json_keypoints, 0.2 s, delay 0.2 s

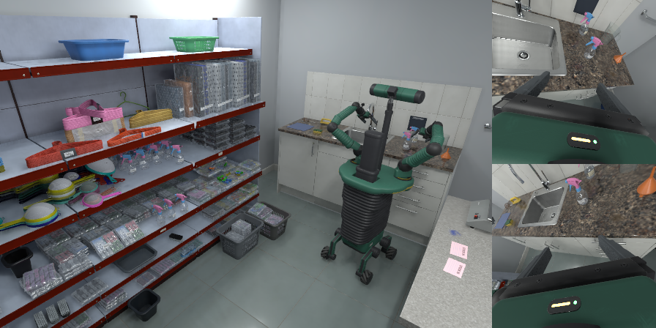R 369 -147 1171, 53 56 -64, 52 -81 -27, 110. L 383 304 1207, 71 -27 -65, -17 -96 20, 110. Base. Camera -2290 -983 2021, 60 68 -42, 75 -66 0
{"right": {"points": [305.4, -213.8, 1248.7, 334.6, -94.6, 1188.9, 402.6, -199.7, 1154.0]}, "left": {"points": [297.7, 335.6, 1285.2, 371.4, 240.9, 1220.1, 394.1, 366.1, 1193.5]}, "base": [0.0, 0.0, 0.000]}

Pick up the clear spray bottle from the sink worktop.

{"right": {"points": [385.8, -165.8, 1206.7, 420.8, -48.8, 1145.8, 491.1, -155.2, 1120.5]}, "left": {"points": [298.7, 336.1, 1284.8, 372.3, 241.4, 1219.7, 395.0, 366.5, 1193.0]}}
